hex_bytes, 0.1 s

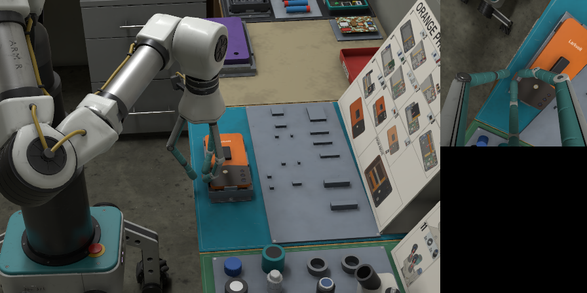R -39 927 1086, -2 100 0, 99 2 13, 15, tips 0 -14 200, 12 8 200, -11 7 199. Base. Camera 958, 0 62 78, 100 0 0

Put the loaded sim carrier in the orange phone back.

7FE7F47FF7EC804802DCB800800800800800800800800800800800800
